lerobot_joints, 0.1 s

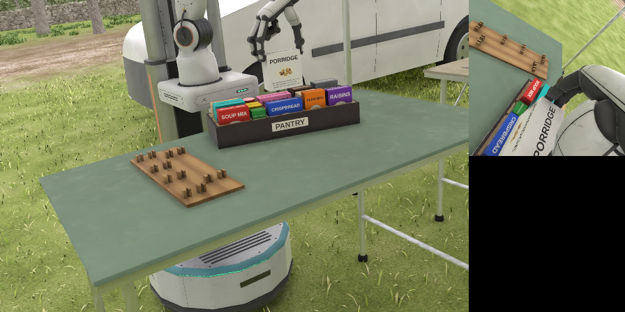R joints -33 5 112 -60 110 108, 433 119 259, 2 1 -100, -25 -97 -2, 107, tips 22 3 177, 34 131 178, 9 131 178, -14 61 80, -31 59 72. Torso joints 516. Base. Camera 1697 -748 491, -83 43 -34, 50 86 -12
{"j1.pos": -33.4, "j2.pos": 5.3, "j3.pos": 111.8, "j4.pos": -59.6, "j5.pos": 110.3, "j6.pos": 108.3, "grip.pos": 78, "thumb_x.pos": 21.8, "thumb_y.pos": 3.5, "thumb_z.pos": 177.3, "index_x.pos": 33.8, "index_y.pos": 131.2, "index_z.pos": 178.3, "middle_x.pos": 9.4, "middle_y.pos": 131.3, "middle_z.pos": 177.8, "ring_x.pos": -14.1, "ring_y.pos": 60.6, "ring_z.pos": 79.7, "little_x.pos": -31.0, "little_y.pos": 59.3, "little_z.pos": 72.4, "t1.pos": 515.6, "forward.pos": 0.0, "left.pos": 0.0, "turn_left.pos": 0.0}

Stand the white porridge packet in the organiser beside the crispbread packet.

{"j1.pos": -33.2, "j2.pos": 4.7, "j3.pos": 114.9, "j4.pos": -57.7, "j5.pos": 109.7, "j6.pos": 111.4, "grip.pos": 68, "thumb_x.pos": 22.3, "thumb_y.pos": 20.3, "thumb_z.pos": 177.6, "index_x.pos": 33.4, "index_y.pos": 122.5, "index_z.pos": 179.1, "middle_x.pos": 9.2, "middle_y.pos": 122.7, "middle_z.pos": 177.6, "ring_x.pos": -14.8, "ring_y.pos": 60.6, "ring_z.pos": 80.0, "little_x.pos": -30.5, "little_y.pos": 59.3, "little_z.pos": 72.4, "t1.pos": 515.7, "forward.pos": 0.0, "left.pos": -0.2, "turn_left.pos": 0.0}
